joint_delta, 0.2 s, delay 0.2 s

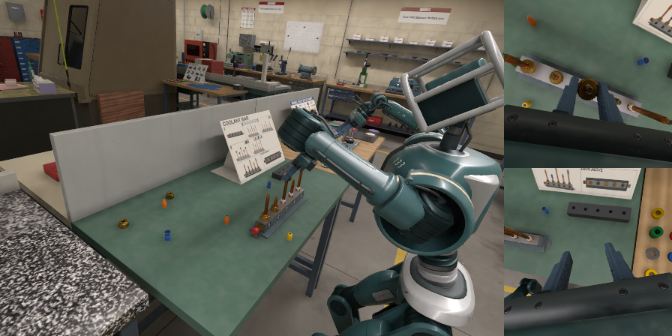R joints 83 99 -57 119 -78 74 2, 400 -405 264, 58 21 -79, 35 -94 1, 50. L joints 115 11 -106 107 -99 81 107, 453 -4 164, 50 9 -86, 17 -99 0, 29. Torso joints 371. Base. Camera 118 833 586, 46 -78 -42, -83 -54 10

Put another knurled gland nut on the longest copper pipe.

R500499500499500500500500 L475493479504468486521471 B500500500
